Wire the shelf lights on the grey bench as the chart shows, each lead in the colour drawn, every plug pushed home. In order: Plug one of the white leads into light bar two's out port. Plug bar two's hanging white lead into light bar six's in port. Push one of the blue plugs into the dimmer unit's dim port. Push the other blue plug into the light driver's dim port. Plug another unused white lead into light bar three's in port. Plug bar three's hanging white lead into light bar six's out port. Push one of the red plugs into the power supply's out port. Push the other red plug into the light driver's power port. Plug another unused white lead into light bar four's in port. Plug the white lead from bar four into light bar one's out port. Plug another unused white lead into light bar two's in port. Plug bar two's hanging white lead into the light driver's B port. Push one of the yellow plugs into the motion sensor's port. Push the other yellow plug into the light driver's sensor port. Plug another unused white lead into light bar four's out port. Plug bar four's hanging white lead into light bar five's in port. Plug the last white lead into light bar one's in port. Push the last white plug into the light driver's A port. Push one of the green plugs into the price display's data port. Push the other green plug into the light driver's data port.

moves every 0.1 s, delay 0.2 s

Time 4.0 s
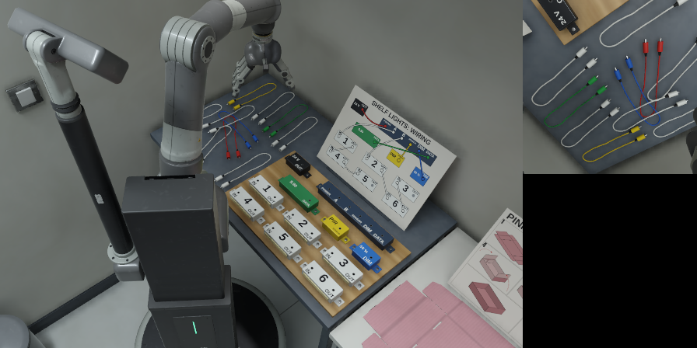C550 R500762564500600500400500496152t500408676i530590678m500590678r470590678e458662480

hold
Ri500503499r500503499
Ri500513494r500513494
Ri500520490r500520490
Ri500528483r500528483
Ri500522485r500522485
Ri500511491r500511491
Ri500505495r500505495
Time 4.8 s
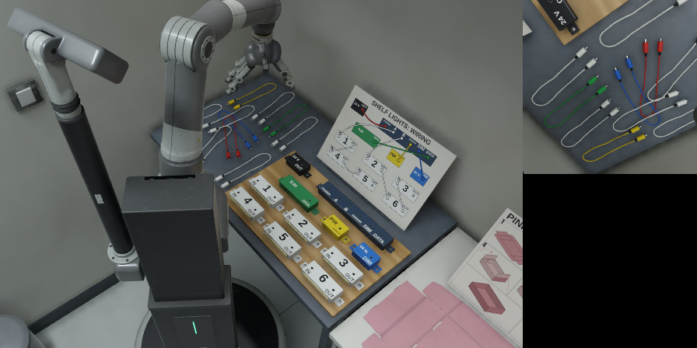C550 R500762564500600500400500496152t500407676i530619662m500590678r470619662e458662480

Ri500504497r500504497
Rt500501500m500499500
R501500495t500509500m500491500
R502500487t500512500m500488500
R503500479t500511499m500489499
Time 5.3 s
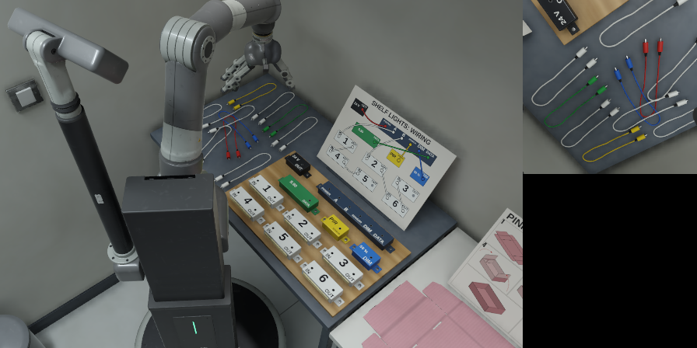C550 R500762563500600500400500496152t500410676i530624657m500587679r470624657e458662479

R503499474t500509499m500490499
R503500475t500507500m500489500
R502500479t500507500m500488500
R502500487t500507500m500488500
R501500495t500507500m500488500
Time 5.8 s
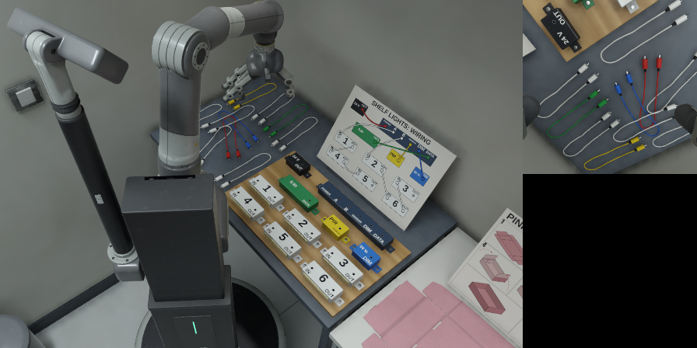C550 R501762551500600500400500496120t500425676i530625657m500568678r470625657e455660470

Rt500508500m500488500
Rt500508499m500488500
Rt500509500m500488498
Rt500509500m500488492 B500500501
Rt500510500m500488487 B500500507
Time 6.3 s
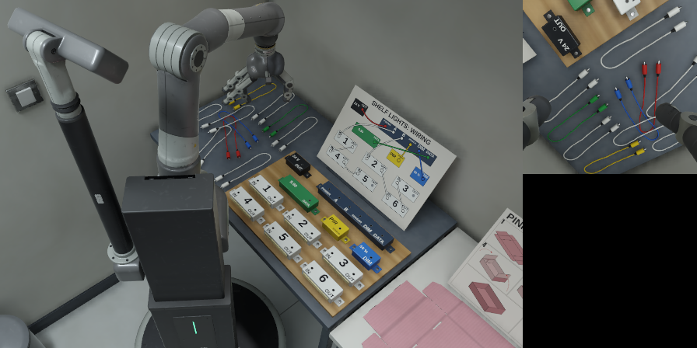C550 R501762549500600500400500496091t500436676i530625657m500550678r470625657e454660469

Rt500510500m500488485 B500500518
Rt500510500m500489490 B500500530
R499500500t500509498m500490495 B500500541
Rt500511490m500491498 B500500551
R499499500t500512486 B500500559
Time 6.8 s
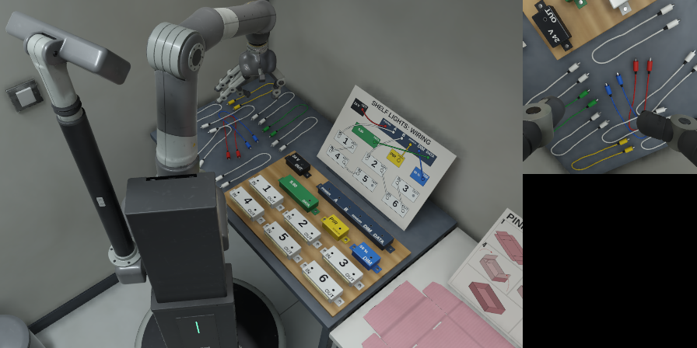C550 R492762554500600500401500487058t500449676i530625657m500530661r470625657e452660470

R499499500t500512484m500495499 B500500566
R499500500t500511489m500496500 B500500571
Rt500508494 B500500575
Rt500507499 B500500576
Rt500505501 B499500575
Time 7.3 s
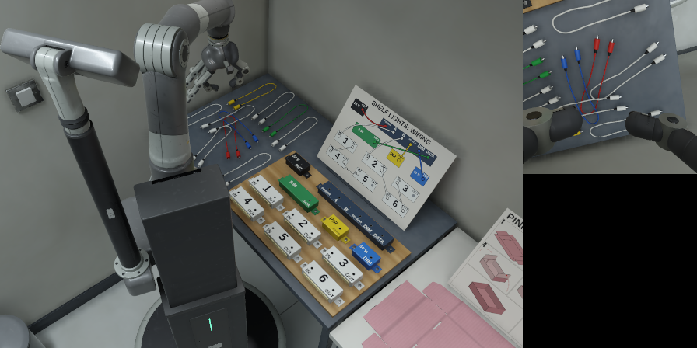C550 R460762562500600500407500462032t500467657i530625657m500522660r470625657e443660470

Rt500506501 B499500572
Rt500503500i500499501m500497499r500499501 B500500567
Rt500505498i500495505m500492496r500495505 B500500561
Rt500501500i500500501m500499500r500500501 B500500553
Rt500504499i500497503m500496499r500497503 B500500543
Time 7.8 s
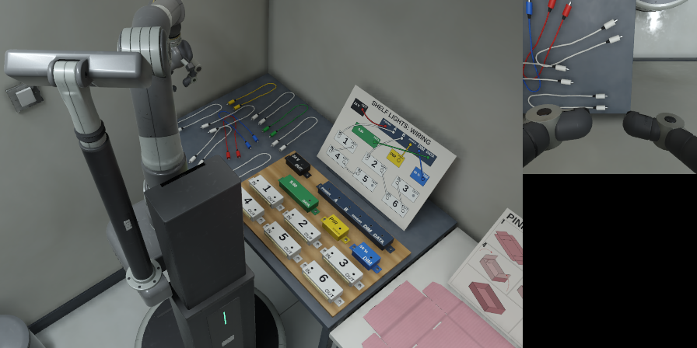C550 R427762560500600500421500439022t500474657i530623658m500519659r470623658e435660468

Rt500501501i500502498m500505502r500502498 B500500533
R501500501 B500500522
Ri500503497r500503497
Ri500504496r500504496 B507500494
R501500500 B522500479
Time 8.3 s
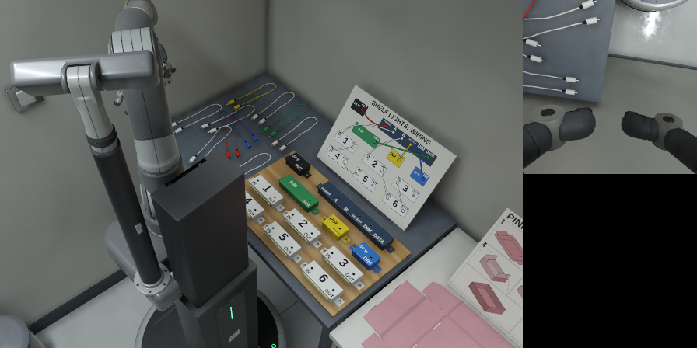C550 R413762558500600500428500430022t500476658i530622660m500521660r470622660e432660466

B537499464
R498502504 B545498455
B546498454
B540499462
B527499474
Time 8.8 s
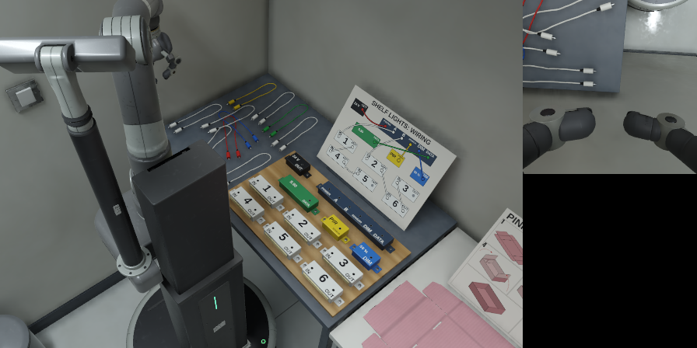C550 R417762576500600500420500441023t500476658i530622660m500522660r470622660e423660483

B512500488
R501498497 B502500495
B499500491
B499500482
B500500475
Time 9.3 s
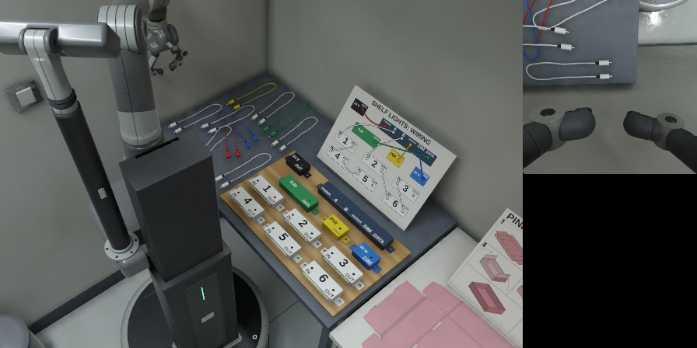C550 R421761582500600500416500446023t500476658i530622660m500522660r470622659e421660489

R501500500 B500500468
B500500462
R501500500 B499500456
B499500450
B500500444
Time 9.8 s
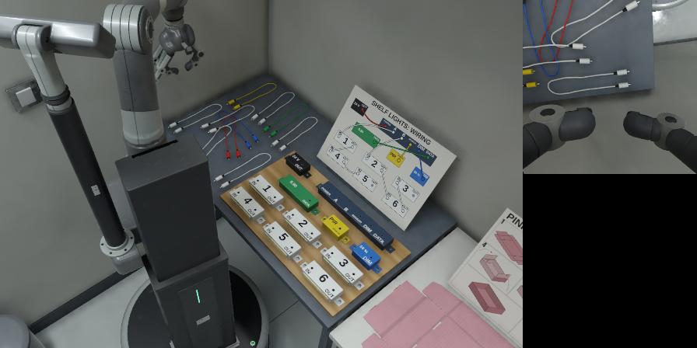C550 R437762582500600500410500457023t500476658i530622660m500522660r470622659e425660490

B500500439
B500500435
R501500499 B500500431
B500500427
B499500424
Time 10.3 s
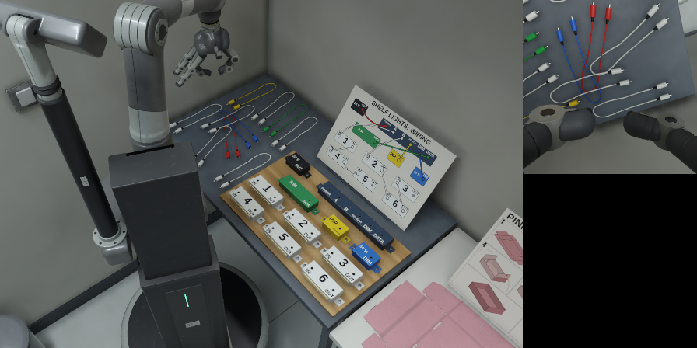C550 R467762577500600500402500480023t500476658i530622660m500522660r470622659e433660490

B499500422
B500500420
B500500419
B500500418
B500500418
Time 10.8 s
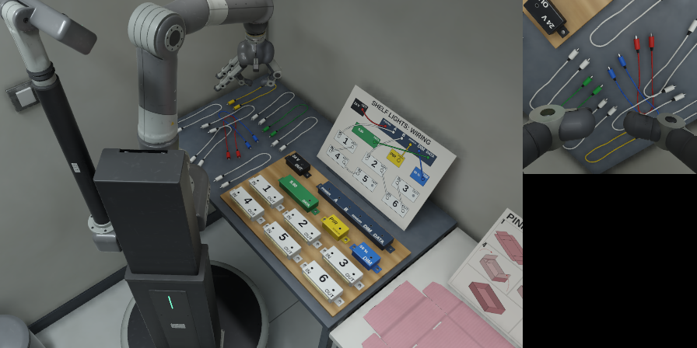C550 R501762560500600500401500510023t500476658i530622660m500522660r470622659e442660488

B499500419
B499500420
B500500422
B500500424
B500500427
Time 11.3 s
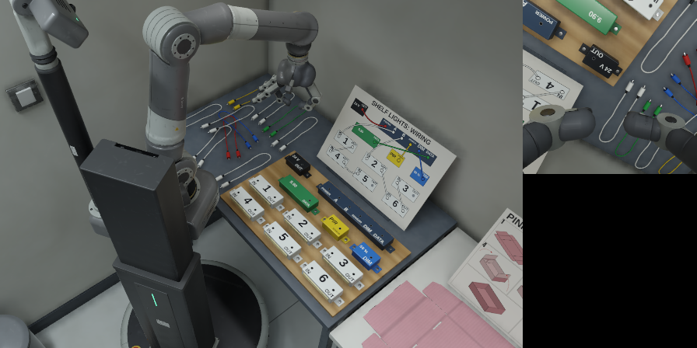C550 R529762533500600500409500541023t500476658i530622660m500522660r470622659e451660482

B500500431
B499500435
B499500440
B500500445
R500500501 B500500450
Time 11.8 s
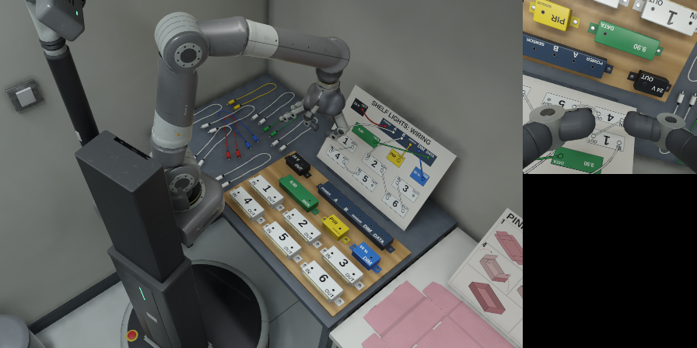C550 R544762504500600500422500563023t500476658i530622660m500522660r470622659e456660476

B500500456
B500500463
B500500469
B500500476
B500500482
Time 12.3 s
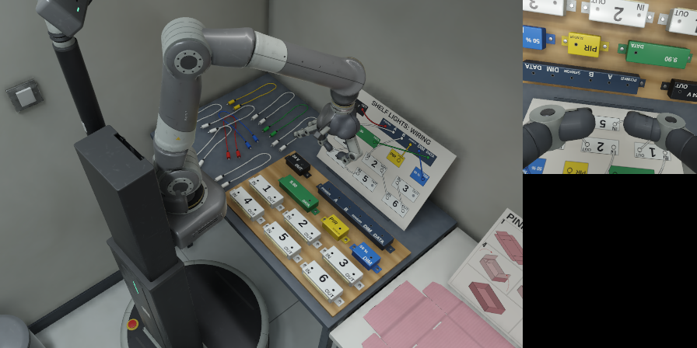C550 R551762486500600500434500575023t500476658i530622660m500522660r470622659e459660471

R499500501 B500500489
hold
R500500501
hold
hold
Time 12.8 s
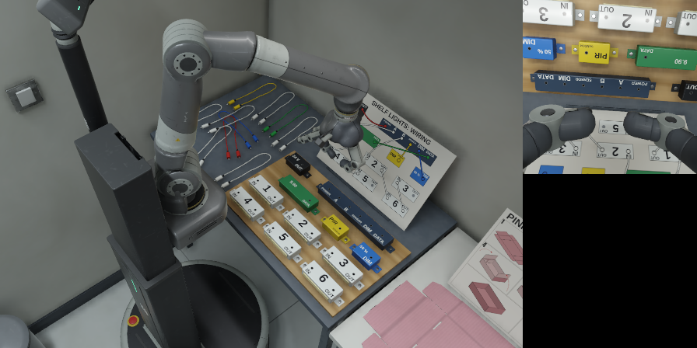C550 R551762481500600500436500577023t500476658i530622660m500522660r470622659e459660470

R499501501
R493504507500500501500
R487508515499501503500
R480513524498501505500
R474517530498501506500
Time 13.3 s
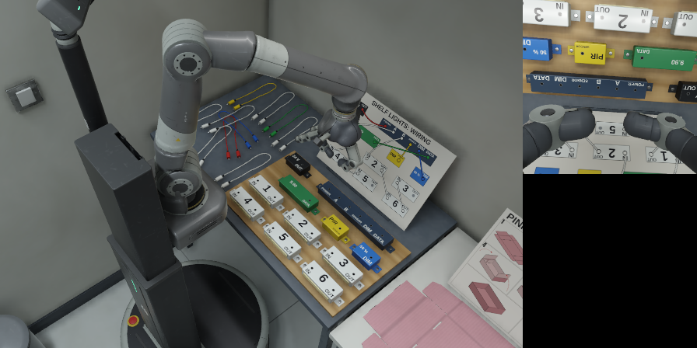C550 R548764485498600499437499578023t500476658i530622660m500522660r470622659e459660471

R470519534498502506500
R468520536498502507500
R468521536498501507500
R469521536498501507500
R469520535498502507500
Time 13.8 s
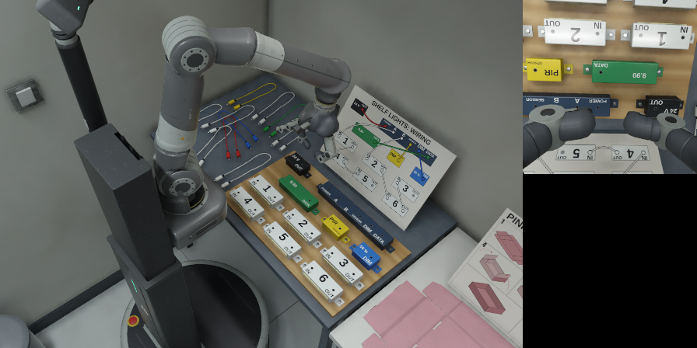C550 R532774504486599495439495579023t500476658i530622660m500522660r470622659e460660475

R468521536498502507500
R468521536499502507500
R469520536499502507500
R469520536498501507500
R468521537498501507500
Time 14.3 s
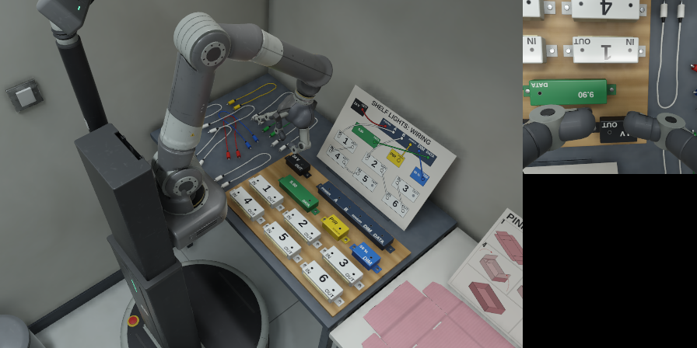C550 R514786524473596491443491582023t500476658i530622660m500522660r470622659e467663482

R468521536498501507500
R468521536499502507500
R469521536499502507500
R469521536498502506500
R469520536498502506500
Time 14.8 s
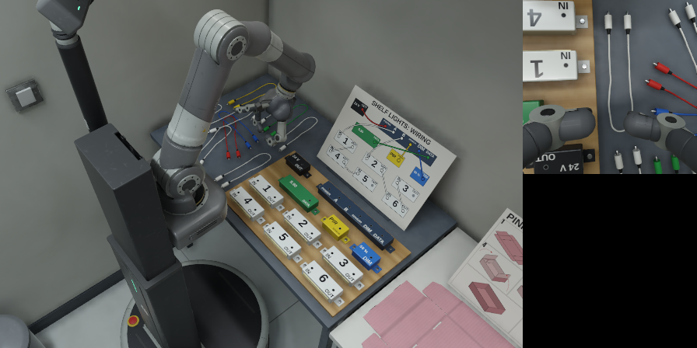C550 R496798544460591487447488584023t500476658i530622660m500522660r470622659e477669496

R468520536498501507500
R469521536498502507500
R469521536499502507500
R469521536499502506500
R469521536498502506500
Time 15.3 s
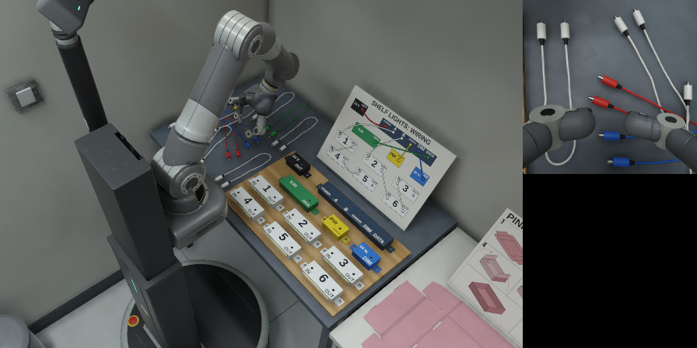C550 R478810565448584484451487586023t500476658i530622660m500522660r470622659e486681512

R469521537498501507500
R469521536498501507500
R471520533499502506500
R475519529499502505500
R484519521
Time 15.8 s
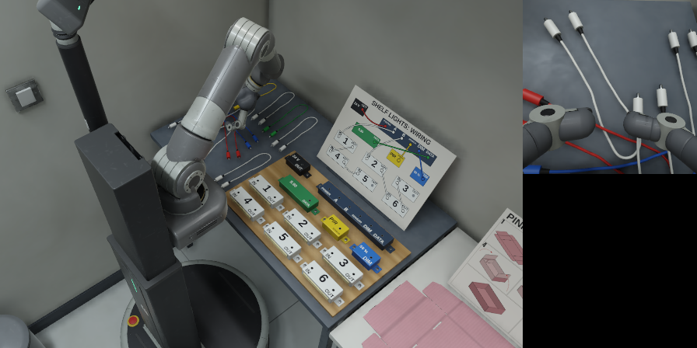C550 R460821584438576480455486588023t500476658i530622660m500522660r470622659e489698530

R492518511500501502500e499516513
R497510504501501501500
hold
hold
hold
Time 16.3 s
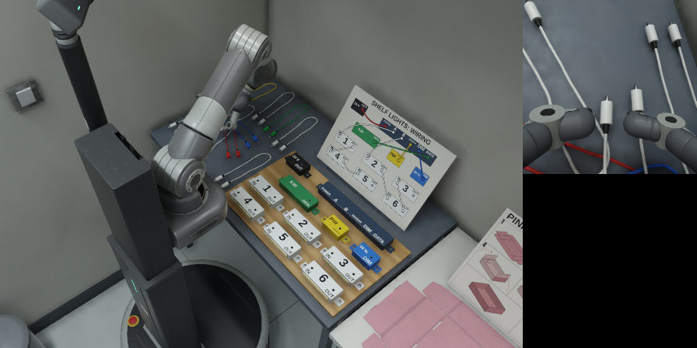C550 R455828591435573480456485589023t500476658i530622660m500522660r470622659e489706537

R498510502
R496519503500501500500
R497523503
R499520501
R499512499
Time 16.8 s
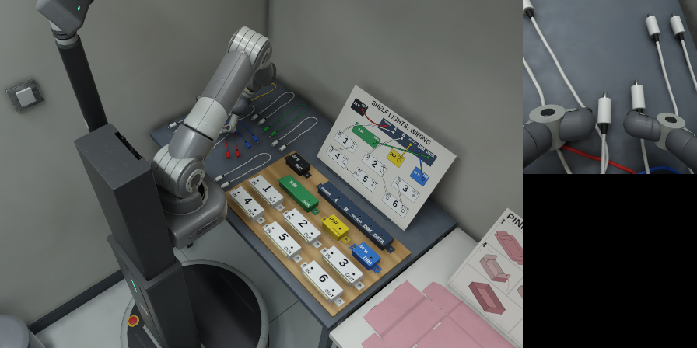C550 R454835592435573481457485589023t500476658i530622660m500522660r470622659e490711539

hold
R500500500
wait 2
R500501500
R500502500
R500503500
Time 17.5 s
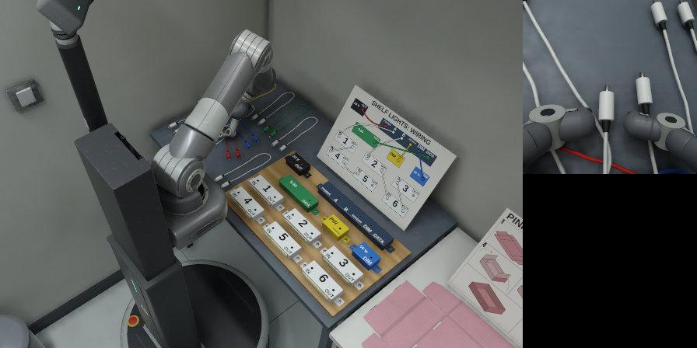C550 R454838592435574481457485589023t500476658i530622660m500522660r470622659e491713540

R500504500
R500504500t500501500
R500500500
hold
R500500500t500500501
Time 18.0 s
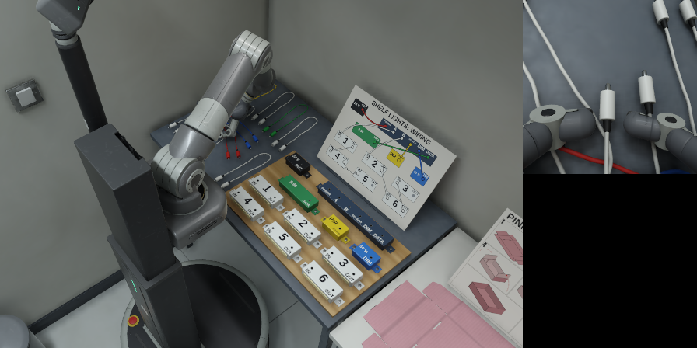C550 R454839592435574481457486589022t500476657i530622660m500522660r470622659e490713541

hold
hold
hold
Rt500505500i500503497m500496500r500503497
hold
Rt500505500m500495501
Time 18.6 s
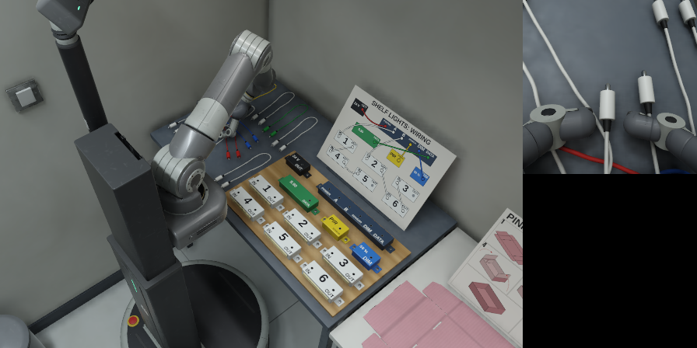C550 R454839592435574481457485589022t500476658i530622660m500522660r470622660e491713540

Rt500504500m500495501
Rt500504500m500495500
Rm500494500
Rt500504499m500494499
Rt500505499m500500499
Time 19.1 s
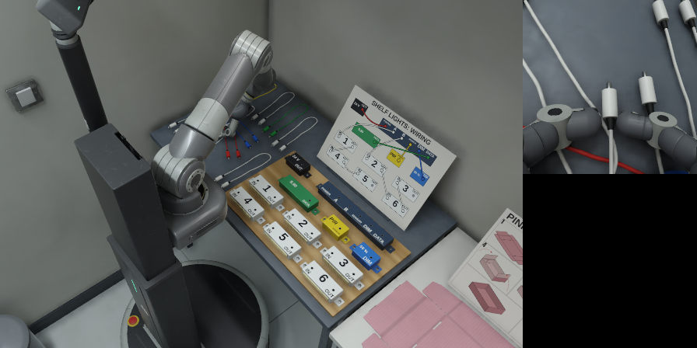C550 R454839592435574481457485589009t500482659i530621660m500514660r470621660e491713540

Rt500505499m500501499
Rt500503498i500503497m500495498r500503497
Rt500507494i500500499m500484492r500500499
Rt500512491i500497503m500476485r500497503
Rt500515489i500494505m500473482r500494505
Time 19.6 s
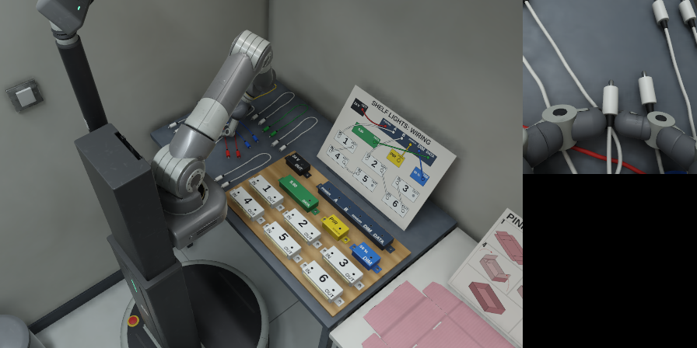C550 R454839592435574481457485589006t500484659i530621661m500514661r470621661e491713540

Ri500494505r500494505
Rt500516489i500493505r500493505
Rt500517489i500494504r500494504
Ri500496503r500494504
Ri500495503m500474483r500493505
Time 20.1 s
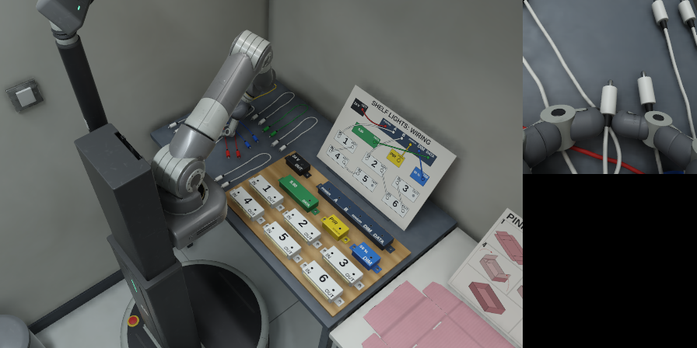C550 R454839592435574481457485589006t500483659i530611668m500512660r470614666e491713540

Rr500492505
Rt500518488i500498501m500474483r500494504
Ri500497501r500496503
Ri500497502r500494504
R500497499i500496502m500473482r500495503
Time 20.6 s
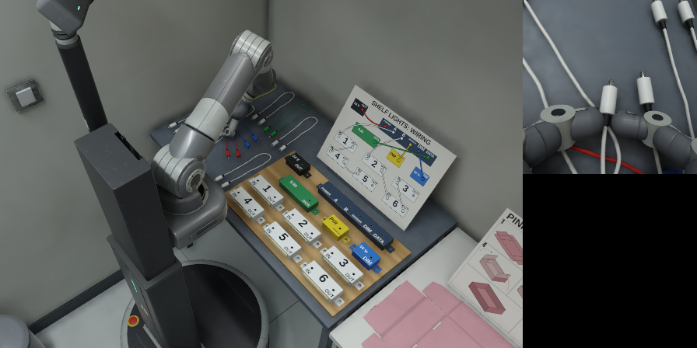C550 R454838592435574482457484589005t500483660i530605672m500511661r470611668e491713540

R500492499i500496502r500497502
R499486499i500498501r500497502
R499480500i500497501r500496502
R500479501t500519487r500497501
R501482500
